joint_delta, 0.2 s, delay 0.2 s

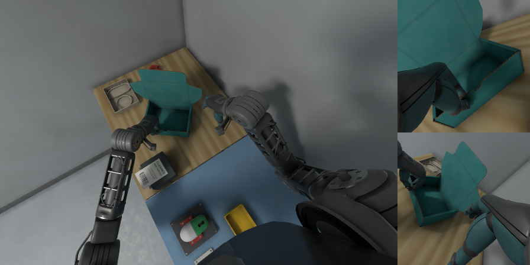R joints 1 19 -8 144 11 -104 21, 405 -218 201, 0 0 -100, 100 0 0, 96, tips 15 -12 123, 21 106 124, 4 106 125, -13 107 122. L joints 26 14 -41 94 31 -63 -4, 541 -9 57, 5 -5 -100, -69 72 -7, 0, tips 14 -39 124, 17 -52 126, 4 -51 124, -12 -49 121. Torso joints 388. Base. Camera 207 -30 726, 31 -19 -93, -53 -85 0

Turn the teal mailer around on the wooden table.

R499500500500499500500500 L429475502577314450688501t504479490i502517493m500503498r501503499
